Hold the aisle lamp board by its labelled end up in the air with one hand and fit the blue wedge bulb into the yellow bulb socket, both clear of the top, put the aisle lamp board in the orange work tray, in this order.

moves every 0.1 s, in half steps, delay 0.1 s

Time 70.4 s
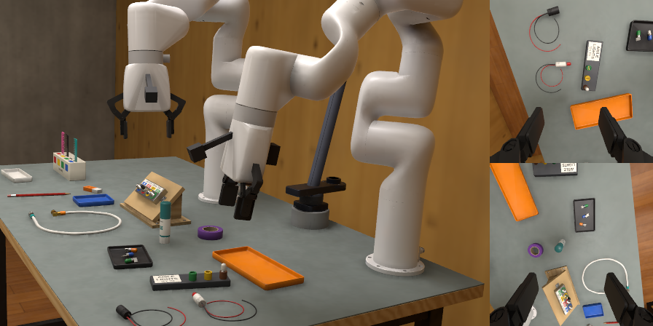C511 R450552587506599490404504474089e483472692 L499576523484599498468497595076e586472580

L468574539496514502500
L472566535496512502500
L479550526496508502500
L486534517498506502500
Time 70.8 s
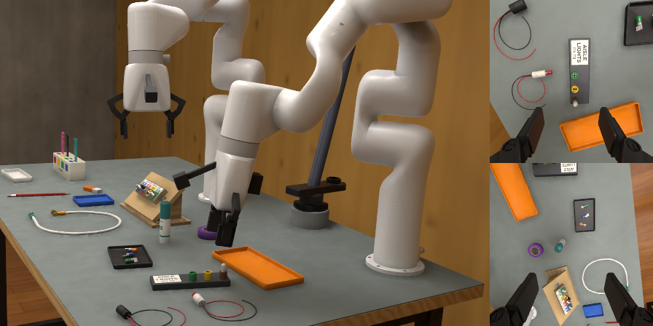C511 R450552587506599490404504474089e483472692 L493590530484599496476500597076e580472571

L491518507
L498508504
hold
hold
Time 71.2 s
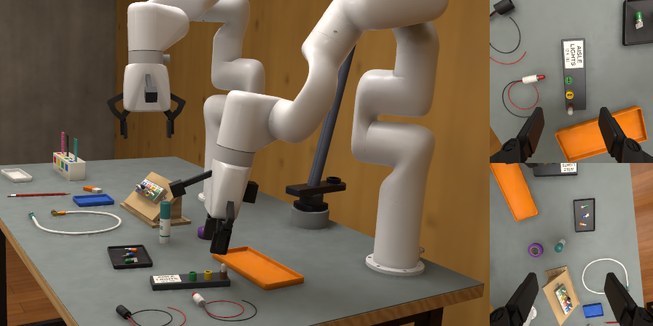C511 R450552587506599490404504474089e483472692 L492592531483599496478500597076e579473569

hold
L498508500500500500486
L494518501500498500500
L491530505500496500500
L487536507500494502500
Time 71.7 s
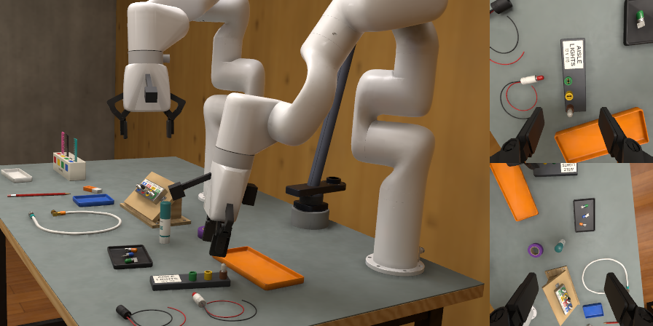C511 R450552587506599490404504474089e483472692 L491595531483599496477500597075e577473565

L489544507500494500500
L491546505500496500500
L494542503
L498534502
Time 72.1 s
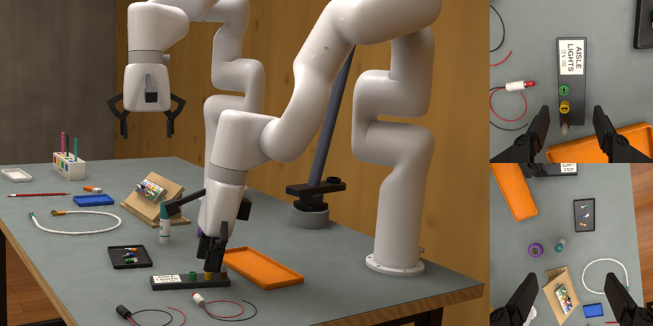C511 R450552587506599490404504474089e483472692 L489604533484599496473500596062e571476556

L498526500
L500518500
L500510500
L500504498
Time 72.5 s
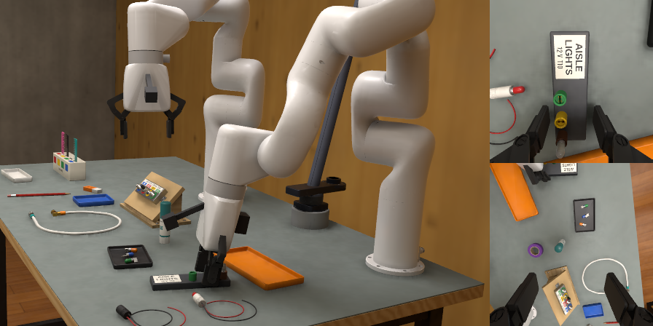C511 R450552587506599490404504474089e483472692 L489609533483598495473500596062e568477553

hold
hold
L500500500500500500460
L500500500500500500460
L500500500500500500460
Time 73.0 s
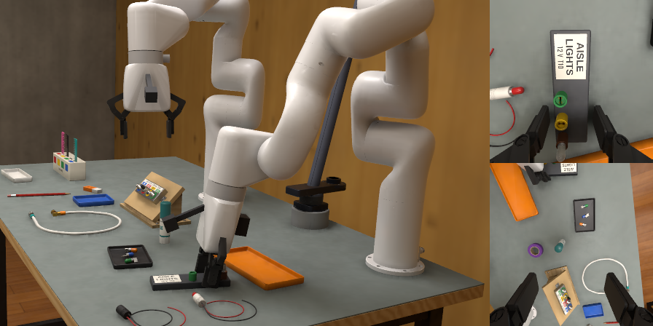C511 R450552587506599490404504474089e483472692 L489609532483598495473500596062e568478553

hold
L500500500500500500460
L500500500500500500460
L500500500500500500490
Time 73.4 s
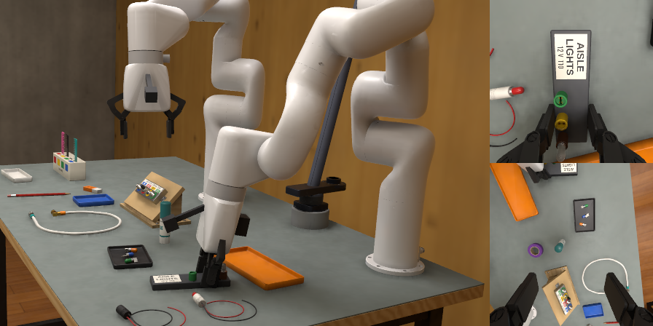C511 R450552587506599490404504474089e483472692 L489609532483598495473500596046e568478553

L500500500500500500490
L500500500500500500490
hold
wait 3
R501502492499502494460 L500492500
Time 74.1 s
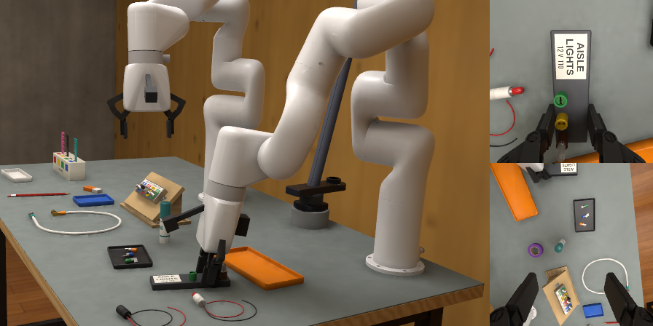C511 R450552587506599490404504474089e483472692 L489609532483598495473500596045e568478553

R502502484499502486460 L500482500498504502500
R501506472498504476460 L498466496496508502500
R502506458495506465500 L501454494496512502500
R503510448496510455460 L503444490494520503500
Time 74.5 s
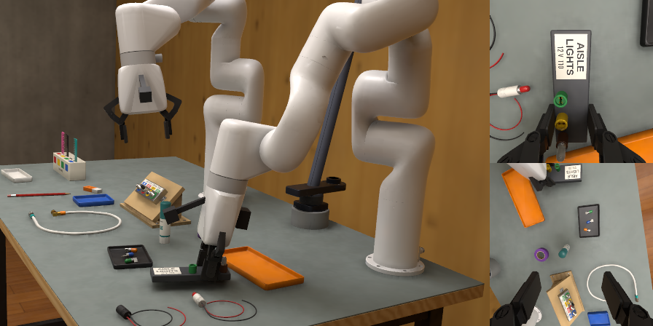C511 R450553580526596487405522477072e479474685 L489601531481598494480502598045e572475558

R504510440495510449460 L505440488491528505500
R505510434493510445465 L504438482489536507500
R505510434493512445500 L504440480487542507500
R505508434493512445500 L508444479487546507500
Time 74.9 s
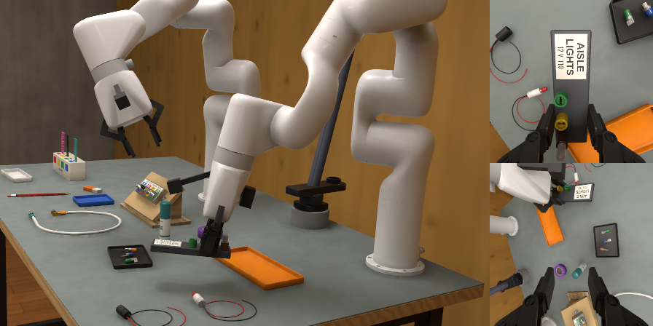C511 R451555567558579480419555483036e469480670 L490589528474596492507510599045e580472571

R507510434493510445500 L504442476487550509500
R503510434493510445500 L506442477485550509500e528500543
R505508434493512445500 L504442476485550509500e528502539
R506508436493512445500 L506444477485550509500
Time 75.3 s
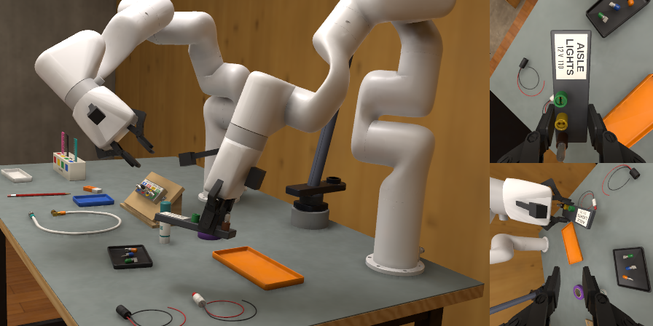C511 R452557553581551472444581485032e456493658 L491576523465594493541522588045e586472580

R508508439495510449500 L506444477487548509500
R518510445496508457500 L504448480487544507500
R529508453495506467500 L504456482489538505500
R538510464496504480500 L503470488493526505500
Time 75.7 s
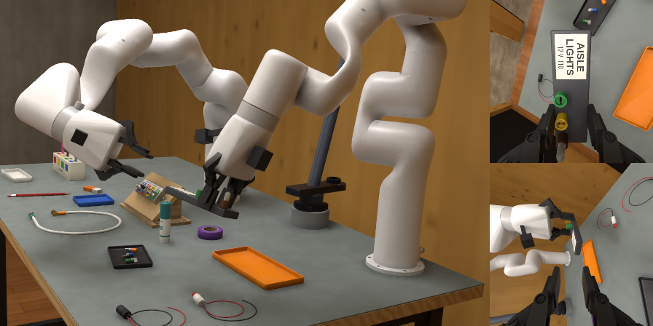C511 R456559542591527467467593485032e448506651 L492566519459591497564531570045e591473583

R539512474499504490500 L503480492496516504500
R536508483 L500490496498510502500
R523506492
hold
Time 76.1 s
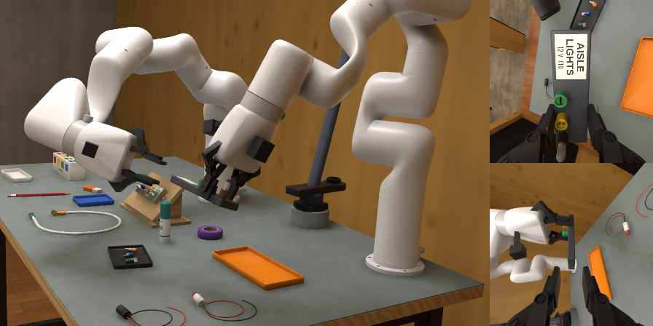C511 R462560539591524466469594485032e450507649 L493564518458591498568533566045e592473583

hold
R502500500
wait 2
R504502496498500500500
R511502495
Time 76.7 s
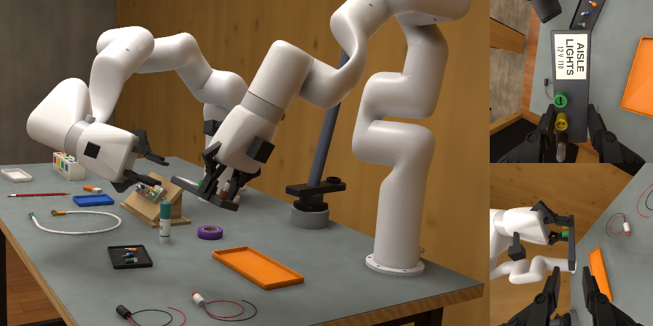C511 R462560539591524466469594485032e450506649 L493565518458591498568533566045e592473583

R521506492
R529506489498500502500
R538508484
R544510482
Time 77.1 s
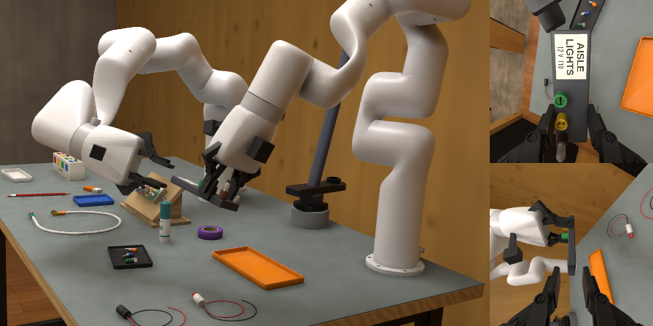C511 R467561537591524466469594484032e452506648 L493565518458591498568533566045e592473583

R546514482
R546514484
R538510486
R533508487
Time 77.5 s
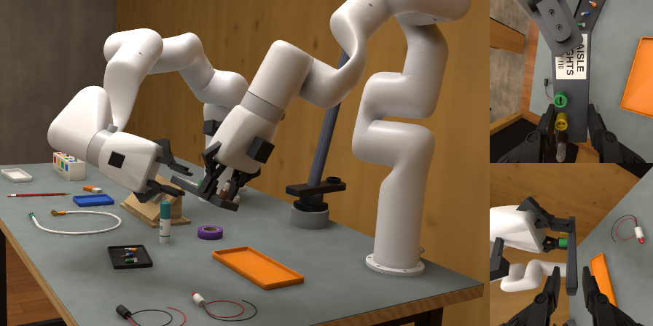C511 R477564533591524466469594484032e455506646 L493565518458591498568533566045e592473583

R523508492
R515504495
R508500497
hold
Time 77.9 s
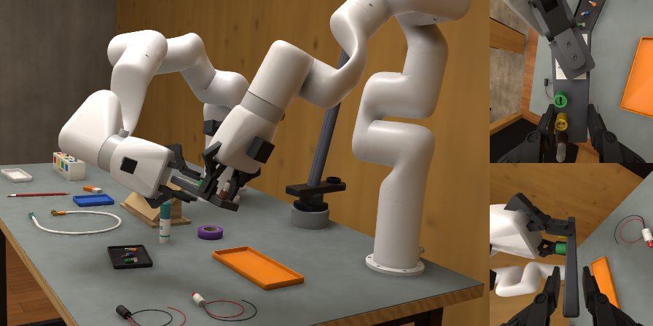C511 R481565531591524466469594484032e456507645 L493565518458591498568533566045e592473583

R500502500
R500502500500500500468
R500500500
hold
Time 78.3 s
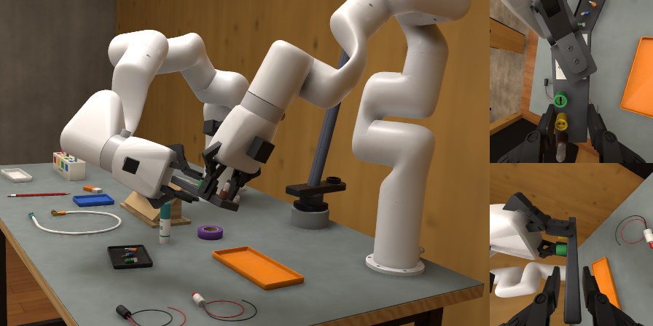C511 R482565531591524466469594484032e456507645 L493565518458591498568533566045e592473583

hold
hold
hold
hold
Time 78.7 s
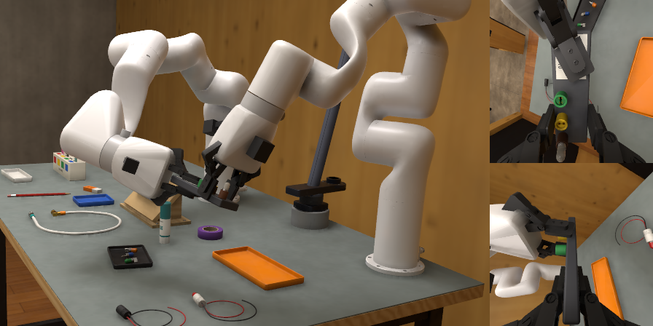C511 R481565531591524466469594484014e456507645 L493564519457590498568533566045e592473583

hold
hold
hold
L500500500500500500519
hold
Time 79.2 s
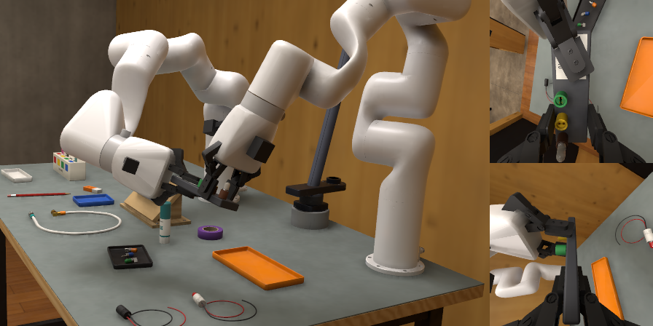C511 R481565531591524466469594484013e456507645 L493564519457590498568533566045e592473583

hold
hold
hold
L500500500
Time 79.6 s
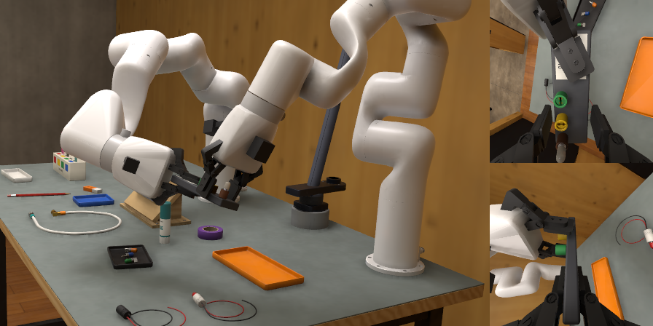C511 R482565531591524466469594484013e456507645 L493564519457590498568533566064e592473583

L504500496
L511500489
L522500478
L536500465
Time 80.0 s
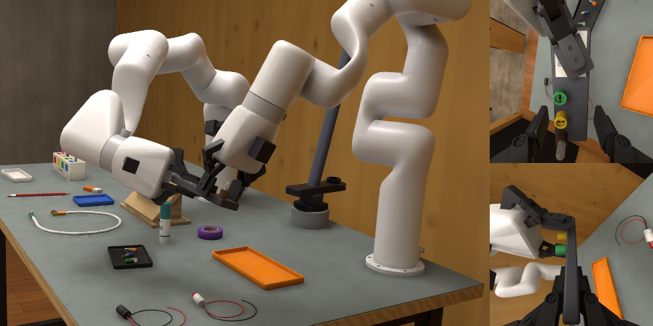C511 R481565531591524466469594484013e456507645 L494564517458590498568533566064e593473583

R499498506 L543500456500498498500
R498496518500504500500 L545502452500496498500
R494490536500508500500 L532506461502494496500
R492486558500512500500 L512512477503488492500
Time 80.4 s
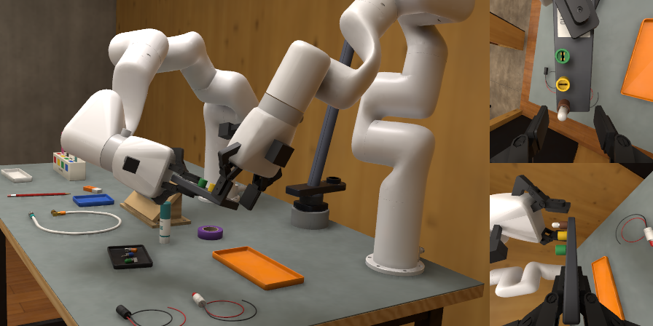C511 R481565534590524464469594484013e456502649 L503565508458591497567533567064e593472582

R488482575500518500500 L486516497503482488500
R487480593500522500500 L464520515504476484500
R488478601500522500500 L451524527504474482500
R487478605500522500500 L442524532504472482500
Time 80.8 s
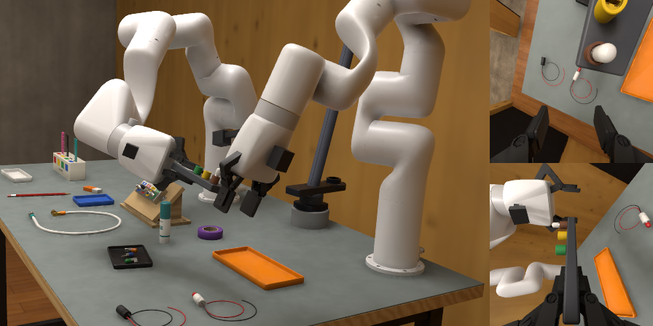C511 R479561551584524451467594489013e462485666 L499569508468594495559524577064e587472578

R488478603502520500500 L445528531504472484500
R486476603502520500500 L442526532504472484500
R486478597500520500500 L442526532504472482500
R487482585500518498500 L442524532504472482500
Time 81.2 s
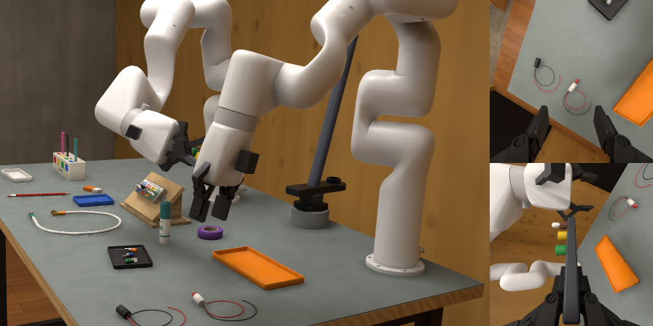C511 R476556573574525438464593495013e475474685 L487574515481598492544515588064e579473568

R493486568500514498500 L444526533506472482500
R493488546500510500500 L442526532506472484500
R495494526 L442526532506470484500
L442526532504470482500
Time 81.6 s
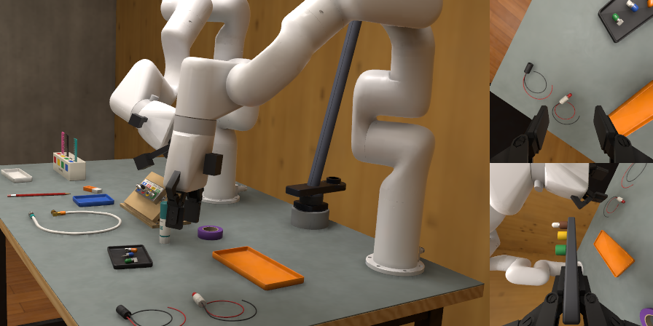C511 R474553585568525431464593499013e484472695 L475580522495600494527507596064e568477555

R502500502 L444526535504472482484
L450528541506472482500
L453528550506468480500
L456530558506466479500
